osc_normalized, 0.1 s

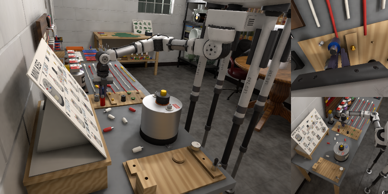R 665 -412 27, 1 0 -100, -97 26 -1, 11. Base. Camera 1104 533 518, -57 -70 -43, -80 60 7

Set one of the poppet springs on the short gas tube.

[0.000, 0.000, 0.000, 0.000, 0.000, 0.000, 0.83, 0.000, 0.000, 0.000]
